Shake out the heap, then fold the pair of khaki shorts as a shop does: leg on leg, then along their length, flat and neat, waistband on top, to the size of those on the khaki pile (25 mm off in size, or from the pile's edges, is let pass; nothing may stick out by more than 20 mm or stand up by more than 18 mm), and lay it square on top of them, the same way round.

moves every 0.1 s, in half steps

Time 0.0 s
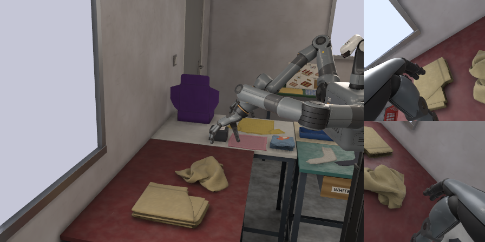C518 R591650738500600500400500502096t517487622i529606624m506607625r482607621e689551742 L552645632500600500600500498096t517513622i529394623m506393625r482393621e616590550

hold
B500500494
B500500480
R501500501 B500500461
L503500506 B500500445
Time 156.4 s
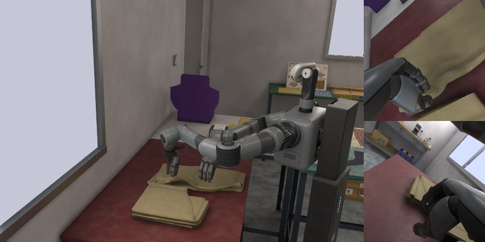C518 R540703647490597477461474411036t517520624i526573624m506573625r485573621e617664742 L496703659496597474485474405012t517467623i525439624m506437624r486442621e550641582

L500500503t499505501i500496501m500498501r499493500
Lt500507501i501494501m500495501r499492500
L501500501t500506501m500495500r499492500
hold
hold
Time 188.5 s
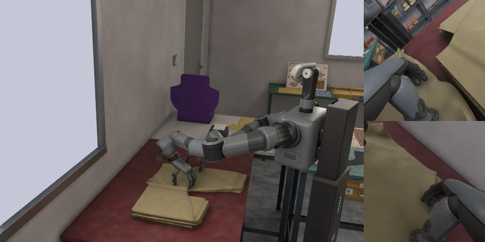C518 R524721710500600500405499531062t516508623i527586625m506586625r484585621e624666752 L509721664500600500405500531061t517493624i527415625m506414625r484414621e538649610

Rm500495500r500495500 Lt500495500i500504500m500505500r500505500
R499510501t501505500i500495500m500495500r500495500 Lt500495500i500504500m500505500r500505500
Rm500495500 Lt500495500i500504499m500505500r500505500
Rt501505500i500495500 Lt500495500i500504500
Rt500505500 Lt500495500
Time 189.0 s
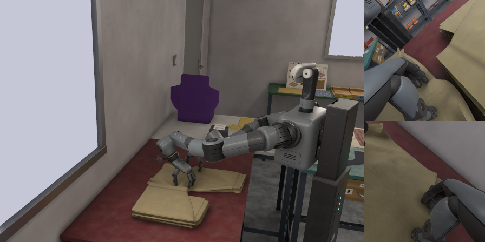C518 R524721710500600500405500531053t516511623i527581625m506579625r485578621e624666752 L509721664500600500405500531051t517488624i526421625m506420624r485421621e538649610

Rt501504500i500498500m500499500r500497500 L497506500t500492500i500504500r500505500
Rt501516499i499492499m500496499r500496500 Lt501481497i499511498m500505499
Rt502526496i499486498m500492499 Lt502472494i499517497m500509499r500505500
Rt503532493i499482497m500490498r500497500 Lt503472492i499518496m500511498r500505500
Rt503527492i499483497m500489498r501494500 L499506501t502479494i499515497m500511499r501507500
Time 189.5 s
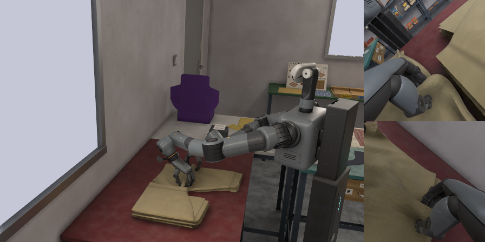C518 R524721710500600500405500531029t517527622i526572624m506573624r485574621e624666752 L508721664500600500405500531020t518467620i525433623m506427623r485427621e538649610

Rt502518494i499486497m500490499r501492500 L500506500t501487496i499511498m500509499r501508500
Ri499488497m500492499r501491500 L500506500t501491497m500507499r501507500
R501508501t501508498i499490498m500494500r501493500 Lt501493498m500505500r501506500
Rt500506499i499493499r501494500 Lt500497500i500505499r500505500
R501510501t500501501i500496500 L497508500t500501501i500503500m500502501r500504499
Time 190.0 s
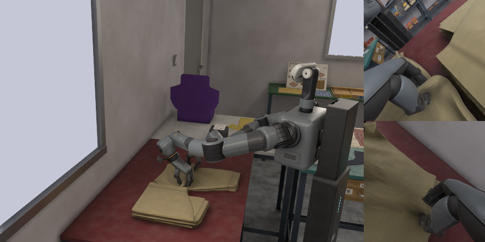C518 R524721710499600500405499531006t518540619i525562623m506563623r486563621e624666752 L509721664500600500405500531006t518461620i525439623m506437623r486438622e538650610

Ri500496500m500497500r500496499 Lr500503499
R501512501t501511496i499490497m500494499r500497499 Lt501490497i499509498m500504500r500503500
Rt502519492i499486495m500491497r500497500 L497508500t502480492i499514495m500507498
Rt502519492i499486495m500491497r500497500 Lt502480492i499514495m500507498r500502500
Rt502519492 Lt502480492i499515495m500507498r500503500
R500512503t502519492i499486496 Lt502480491m500507498
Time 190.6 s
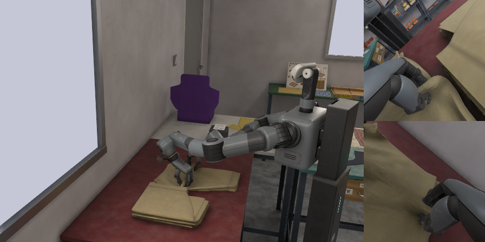C518 R524721710499600500405499531005t518540620i525560623m506561624r486558621e624666752 L509721664500600500405500531004t518461621i525440624m506439623r486442622e538650610

Rt502520491i499486495m500491497r500498500 L497508500t503479491i499516495m500508498r500503499
Ri499485495 Li499517494m500509497r500503499
Rt503521491m500490497r500497500 Lt503478490r500503499
Lt503477490i499517493m500509497r500504500
R500508503i499484495 L497504500
R500498503t503522490i499484494r500498499e501488499 L497494500e500486500
R500482503m500490496r500498499e501472499 L497478500i499518493e500470500
R501464501t503523490i499484493r500497499e500460500 L499462501t503476489m500509496r500503499e500460500
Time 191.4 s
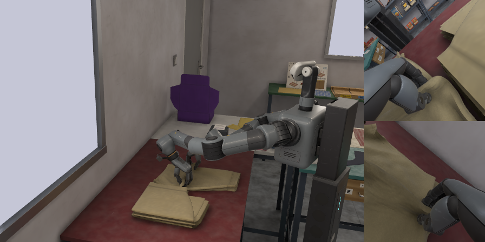C518 R523719710500600500405500531004t518539621i525559624m506559624r487556621e624663752 L508719664500600500405500531004t518461621i525441624m506441624r487445622e538646610

R503450500e499456501 L503450500e500456497
R503450500e500456500 L501448499e500456497
R500454500i499483493m500490496e500456500 L500454500i498519492e500456500
R499458501e499458499 L500460500m500509496e500458500
R499458501t503524489e499458499 L500458500e500458500
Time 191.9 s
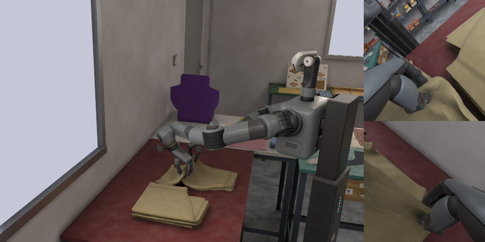C518 R524708710500600500405500531004t518539621i525559624m506559624r487555621e624651752 L508707664500600500405500531004t518461622i525441625m506441624r487445622e538634609

R500456500e500458500 L500456500e500458500
R501458499e500458500 L500458500e500458500
R501458499e500458500 L501458499e500458500
R500460500e500460500 L500460500e500460500
R500460500e500462500 L500460500t503475489e500462500
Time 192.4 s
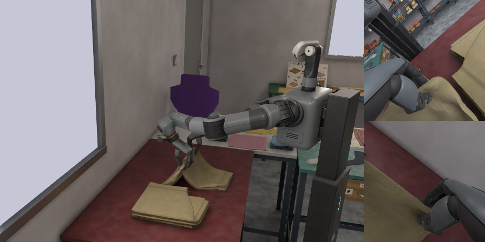C518 R524695710500600500405500531004t518539621i525559624m506558624r487554621e624639752 L508694664500600500405500531003t518461622i525441625m506442624r487445622e538623609

R500462500e500462500 L501462501e500462500
R501462501e500462500 L500462500e500462500
R501462501e500462500 L500464500r500503499e500462500
R500468500e500464497 L501470499e501464501
R501480499e500472497 L503480500e501474501
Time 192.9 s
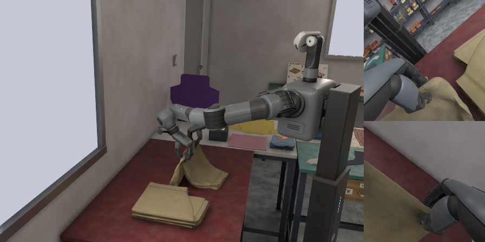C518 R523685711500600500405500531004t518539621i525559624m506558624r487554621e624629752 L508684664500600500405500531003t518461622i525441625m506441624r487445622e538612609

L500492500
hold
hold
hold
hold
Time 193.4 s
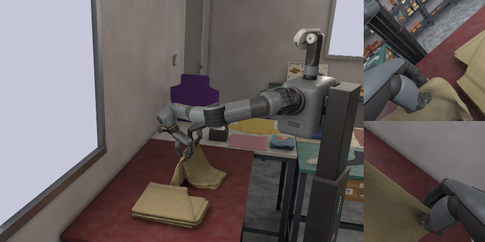C518 R524684710500600500405500531004t518539621i525559624m506558624r487554621e625628752 L508684664500600500405500531003t518461622i525441625m506441624r487446622e538611610

hold
hold
hold
hold
hold
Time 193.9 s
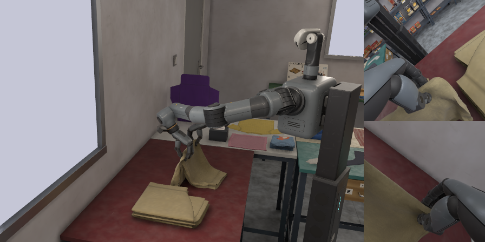C518 R524684710500600500405500531004t518539621i525559624m506558624r487554621e625628752 L508683664500600500405500531003t518461622i525441625m506441624r487446622e538611610

hold
hold
hold
hold
hold
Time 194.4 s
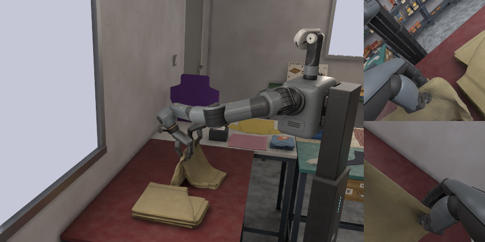C518 R524684710500600500405500531004t518539621i525559624m506558624r487554621e625628752 L508683664500600500405500531003t518461622i525441625m506441624r487446622e538611610

hold
hold
hold
hold
R501474501 L506474500
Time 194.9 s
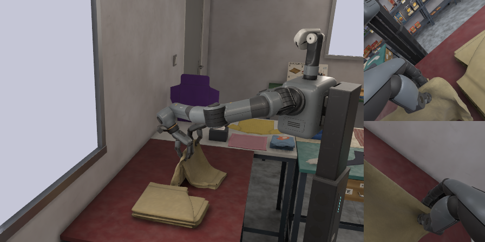C518 R524684710500600500405500531004t518539621i525559624m506558624r487554621e625628752 L508683664500600500405500531003t518461622i525441625m506441624r487446622e538611610

R501450501500498500500 L508452500500498500500
R503440500500496500500 L510442499500496500500
R506440500500496500500 L511444497500496500500
R503440503 L510444499
R501442501499498501500e496470513 L510444499501498499500
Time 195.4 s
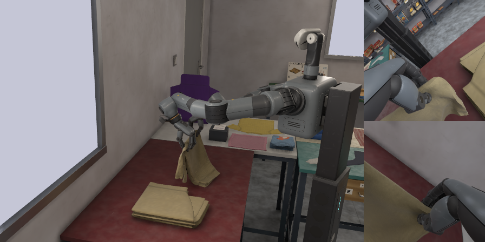C518 R524669711500600500404500529004t518539621i525559624m506558624r487554621e624622755 L510669664499600500404499529003t518461622i525441625m506441624r487446622e539605605

R501442501499496501500 L507444499501496499500
R503444503500494500500 L511448500499494499500
R501454504500486500500 L524456502499488499500
R498468507500480500500 L535468505500480500500
R498472510500476500500 L539474506500474500500e509474472
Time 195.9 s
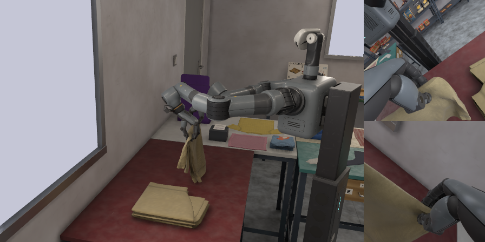C518 R524657712500600500402500519004t518539621i525559624m506558624r487554621e625616758 L516657664499600500402499519003t518461622i525441625m506441624r487446622e540600600

R500472508500474500500 L539474506501474499500
R500472508500474500500 L539472506501476499500
R498472510500476500500 L542474506499476499500
R498472510500476500500 L542474506499474499500
R498476507499474501500 L539476506501474499500
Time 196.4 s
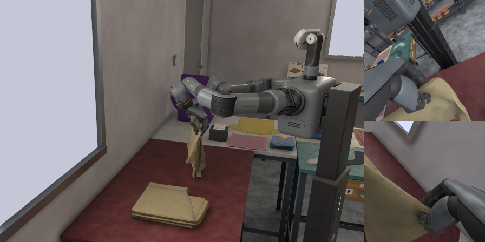C518 R524650714500600500400500497003t518539621i525559624m506558624r487554621e626612762 L526650666500600500400500497003t517461622i525441625m506441624r487446622e543593592

R500486506499474501500 L539484509501474499500
R500494506500476500500 L541494513500474500500
R500498503500474500500 L542500518500474500500m500510496
R499498501500474500500e500486503 L542500518501474499500
R500498503500474500500 L541498516501474499500
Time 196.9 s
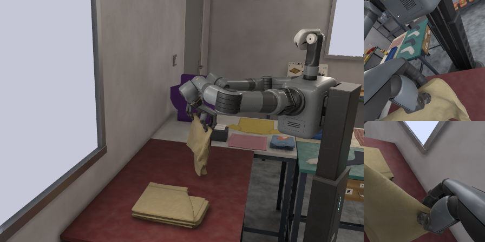C518 R523648716500600500404500471003t518539621i525559624m506558624r487554621e627610763 L538648670500600500405500470003t516461622i525441625m506441625r487446622e547589586

R501498501500474500500r500499500 L542498515500474500500
R501498501500474500500 L542500515500474500500
R500498503499476501500 L539500515501476499500i498519492
R500498500499484501500r500499500 L522498509501486499500
L507498502
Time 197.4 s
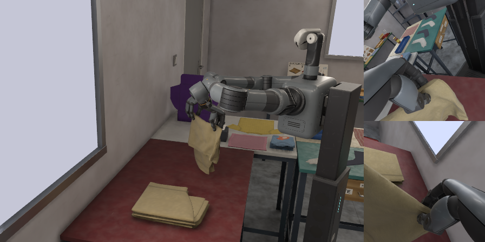C518 R523648716500600499413500451003t518539621i525559624m506558624r487554621e627609763 L547648674500600500413500451003t516461622i525441625m506441625r487445622e551585582

R500498500 Lt505474488
L500500500
hold
hold
hold
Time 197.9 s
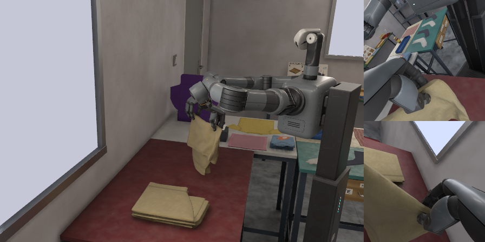C518 R523648716500600499413500450003t518539621i525559624m506558624r487554621e627609763 L547648674500600500413500451003t515461622i525441625m506441625r487445622e551585582

hold
hold
hold
hold
hold
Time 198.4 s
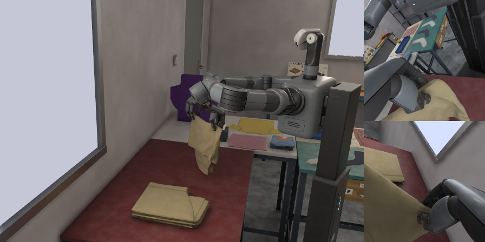C518 R523648716500600499413500450003t518539621i525559624m506558624r487554621e627609763 L547648674500600500413500451003t515461622i525441625m506441625r487445622e551585582

hold
hold
hold
hold
hold
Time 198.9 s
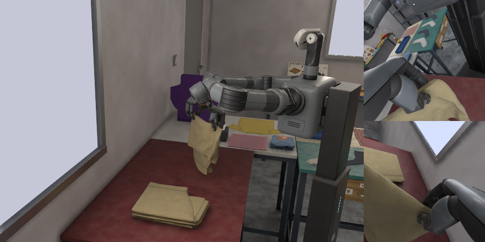C518 R523648716500600499413500450003t518539621i525559624m506558624r487554621e627609763 L547648674500600500413500451003t515461622i525441625m506441625r487445622e551585582

hold
hold
hold
hold
hold
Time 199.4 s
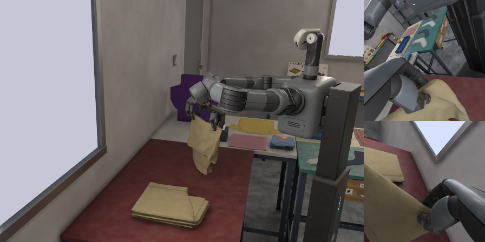C518 R523648716500600499413500450003t518539621i525559624m506558624r487554621e627609763 L547648674500600500413500451003t515461622i525441625m506441625r487445622e551585582

hold
hold
hold
hold
hold
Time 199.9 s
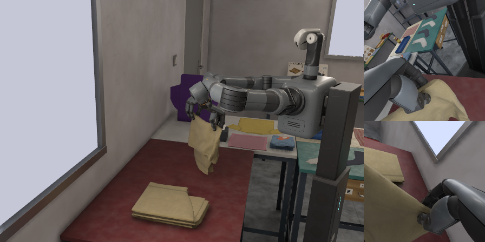C518 R523648716500600499413500450003t518539621i525559624m506558624r487554621e627609763 L547648674500600500413500451003t515461622i525441625m506441625r487445622e551585582

hold
hold
hold
hold
hold
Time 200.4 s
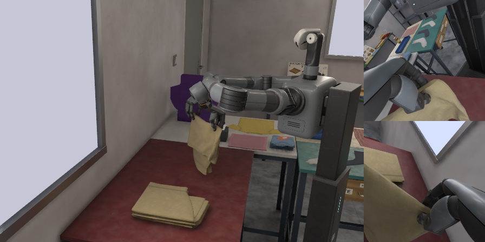C518 R523648716500600499413500450003t518539621i525559624m506558624r487554621e627609763 L547648674500600500413500451003t515461622i525441625m506441625r487445622e551585582

hold
hold
hold
hold
hold
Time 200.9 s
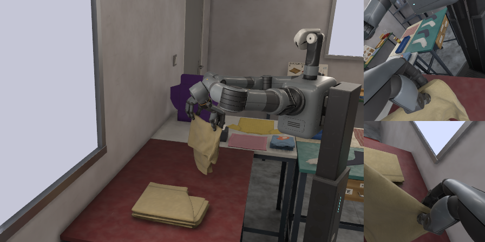C518 R523648716500600499413500450003t518539621i525559624m506558624r487554621e627609763 L547648674500600500413500451003t515461622i525441625m506441625r487445622e551585582

hold
hold
hold
hold
hold
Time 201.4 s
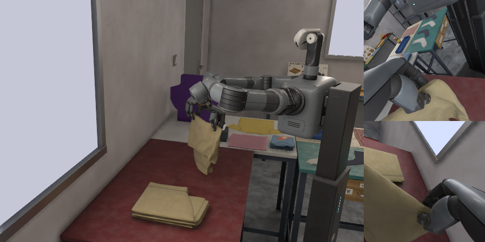C518 R523648716500600499413500450003t518539621i525559624m506558624r487554621e627609763 L547648674500600500413500451003t515461622i525441625m506441625r487445622e551585582

hold
hold
hold
hold
hold
hold
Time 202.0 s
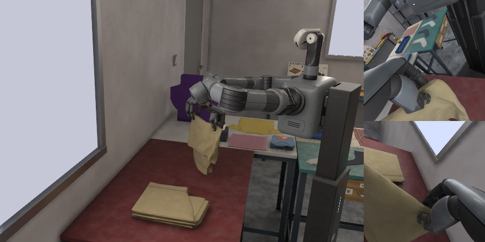C518 R523648716500600499413500450003t518539621i525559624m506558624r487554621e627609763 L547648674500600500413500451003t515461622i525441625m506441625r487445622e551585582

hold
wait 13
R501498501 L501498501 B500500501
B500500502
R503500503 L501500501 B500500504
R503500503501502499500 L500500503 B500500505
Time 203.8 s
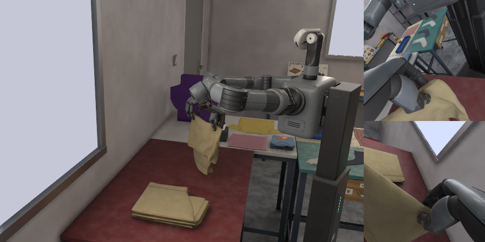C518 R523648716500600499413500450003t518539621i525559624m506558624r487554621e626609763 L547648674500600500413500450003t515461622i525441625m506441625r487445622e551585582

R503498506 L501498504 B500500507
R504498507 L503498506 B500500508
R506498509500502500500 L501498507500502500500 B500500509
R507498513 L501498510500504500500 B500500510
R508498517500504500500 L504500513 B500500512
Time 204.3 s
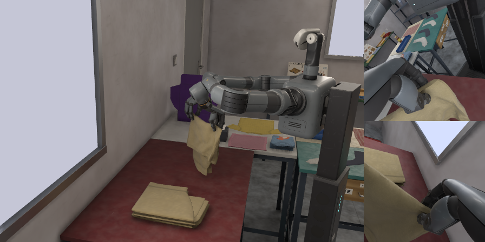C518 R522648714500600500414500449003t518539621i525559624m506558624r487554621e624609763 L547648672500600500414500449003t515461622i525441625m506441625r487445622e552587580

R510500519500504500500 L505500514500504500500 B500500513
R510498519500504500500 L504498516501504501500 B500500514
R511498523500504500500 L503498517501504501500 B500500514
R511500526500506500500 L502498520500504500500 B500500515
R512500527500506500500 L505500523500506500500 B500500516
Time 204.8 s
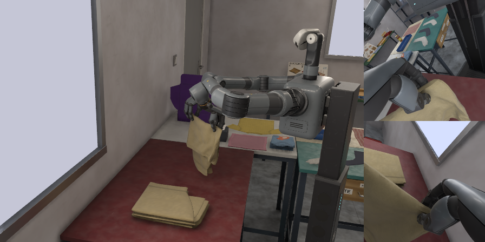C518 R521648712500600500414500449003t518539621i525559624m506558624r487554621e622610765 L547648671500600500415500448003t515461622i525441625m506441625r487445622e552590578

R514498529500506500500 L505500523500506500500 B500500518
R514498529500506500500 L504498521500506500500 B500500519
R514498529500506500500 L504498524500506500500 B500500520
R515498533500506500500 L504498527500506500500 B500500520
R515498536500506500500 L505498528501508501500e481506529 B500500521
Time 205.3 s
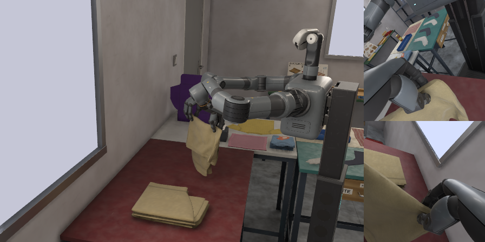C518 R521648711500600500415500447003t518539621i525559624m506558624r487554621e620610767 L546648669500600500415500447003t515461622i525441625m506441625r487445622e553594577

R516500540500508500500e524494522 L507498530501508501500 B500500521
R518500539500508500500 L506498533500508500500 B500500522
R518498539500508500500 L505498531500508500500 B500500523
R518500539500508500500 L505500531500508500500 B500500524
R516498540501508499500 L505500531500508500500 B500500524
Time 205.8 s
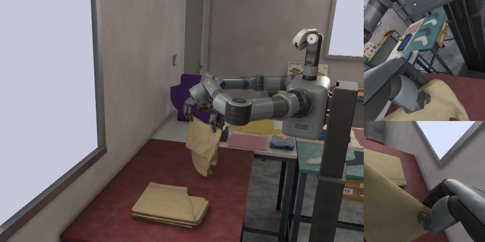C518 R520648709500600500415500447003t518539621i525559624m506558624r487554621e617610769 L546648668500600500415500447003t515461622i525441625m506441625r487445622e555596576

R518498541501508499500 L505498534500508500500 B500500523
R520498544500508500500 L506498535501508501500 B500500524
R520498544500508500500 L506500535501508501500 B500500524
R519498543500510500500 L506498535500508500500 B500500525
R518500544500510500500 L506498535500510500500 B500500525
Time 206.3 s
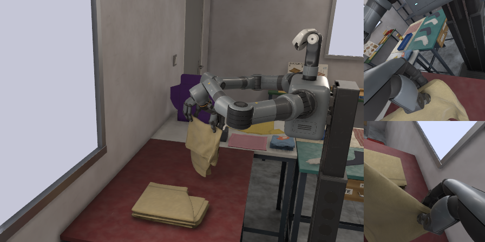C518 R520648708500600500416500446003t518539621i525559624m506558624r487554621e615609772 L547648668500600500416500446003t515461622i525441625m506441625r487445622e557599575

R518498544500508500500 L504500535500510500500 B500500525
R519500546500508500500 L505498537501508501500 B500500524
R519498546500510500500e535486525 L505498537501508501500 B500500524
R522498546501510499500 L508498537500510500500 B500500524
R520498544501508499500 L506498535500510500500 B500500524
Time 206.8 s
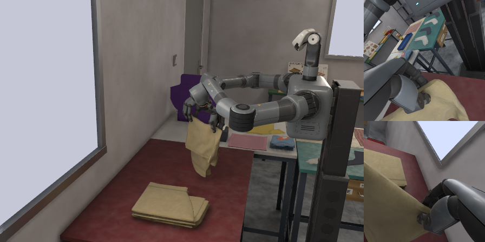C518 R520648708500600500416500446003t518539621i525559624m506558624r487554621e613607774 L547648667500600500416500446003t515461622i525441625m506441625r487445622e559602576

R519500543500508500500 L505500534500508500500 B500500523
R516500543500508500500 L505500534500508500500 B500500523
R516498543500508500500 L504498535501508501500 B500500522
R518498541500510500500 L505498534501508501500 B500500522
R518498541500508500500 L506498533500508500500 B500500521
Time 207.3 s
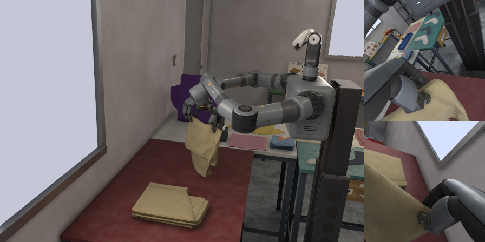C518 R520648708500600500416500446003t518539621i525559624m506558624r487554621e612605776 L546648667500600500416500445003t515461622i525441625m506441625r487445622e562603577

R518500541500508500500 L506498533500508500500 B500500520
R518498539500508500500 L504498533500508500500e488498534 B500500520
R516498537501508499500 L504500530500508500500e490494530 B500500519
R515498536501508499500 L505500528501508501500 B500500518
R514500534500506500500 L505498528501506501500 B500500517
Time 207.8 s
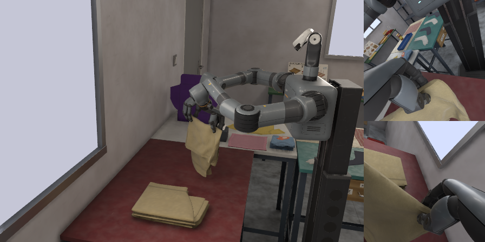C518 R520648708500600500416500446003t518539621i525559624m506558624r487554621e612602777 L546648668500600500416500446003t515461622i525441625m506441625r487445622e564603579

R515498533500506500500 L504498527500506500500 B500500516
R514498531500506500500 L505498526500506500500 B500500515
R512498530500506500500 L504498524500506500500 B500500513
R512500527500506500500 L502498523500506500500 B500500512
R511498526500506500500 L502500520501506501500 B500500511
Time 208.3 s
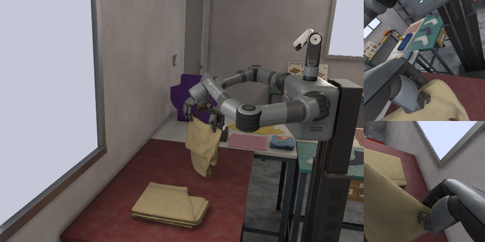C518 R520648709500600500416500446003t518539621i525559624m506558624r487554621e613598777 L546648668500600500416500446003t515461622i525441625m506441625r487445622e566603581

R511500523 L504500518501504501500 B500500511
R510500519500504500500 L504498516500504500500 B500500509
R508498517500504500500 L503498514 B500500508
R508498517 L503498514500504500500 B500500506
R507498516500502500500 L501498513 B500500505
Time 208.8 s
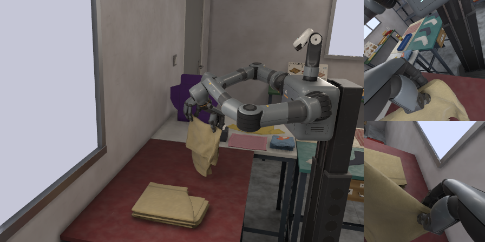C518 R521648710500600500415500447003t518539621i525559624m506558624r487554621e613594777 L546648669500600500415500447003t515461622i525441625m506441625r487445622e568604582

R504498513500504500500 L503498511500502500500 B500500503
R504498510 L503498509 B500500503
R504500507 L501500504500502500500
R504500504 L501500501
R504498504500502500500 L501498504
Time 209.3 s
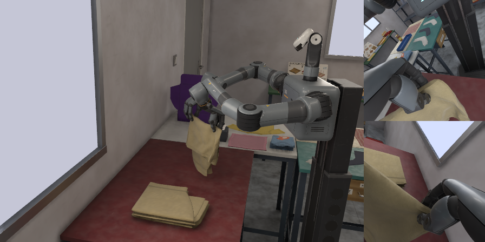C518 R521648711500600500415500447003t518539621i525559624m506558624r487554621e615593778 L547648670500600500415500447003t515461622i525441625m506441625r487445622e568604584

R503498503
R503498503
hold
hold
L501500499
hold
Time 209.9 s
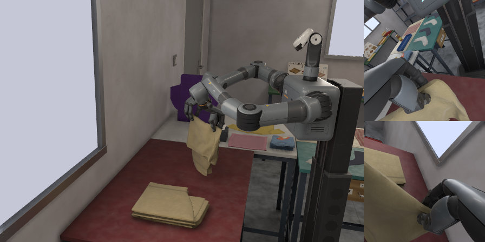C518 R521648712500600500414500448003t518539621i525559624m506558624r487554621e615592778 L547648671500600500415500448003t515461622i525441625m506441625r487445622e568604584

hold
hold
hold
hold
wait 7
R515500516500494500500 L522498523500494500500
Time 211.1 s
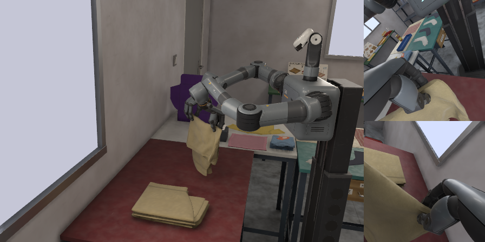C518 R521648712500600500414500448003t518539621i525559624m506558624r487554621e615592778 L547648671500600500415500448003t515461622i525441625m506441625r487445622e567604584

R529500533500488500500 L544500549500488500500
R535498542500486500500 L554498559500486500500
R536498543500484500500 L556498558500486500500
R535500542500484500500 L554498556500486500500
R532498539500484500500 L550500555503484500500e497496517
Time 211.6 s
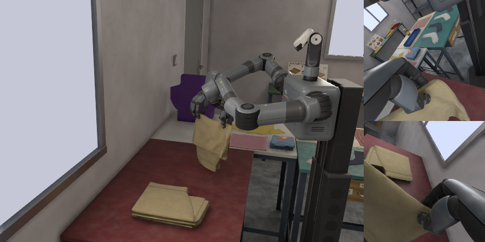C518 R531648724500600500423499436003t518539621i525559624m506558624r487554621e627581779 L562648687500600499423499436003t515461622i525441625m506441625r487445622e567605589

R532498539501486499500 L549498553503484500500
R532498539501486499500 L550498555500486500500
R533500540501486499500 L553498558500486500500
R535500542500484500500 L553500558503486500500
R533500540500484500500 L551500556503486500500
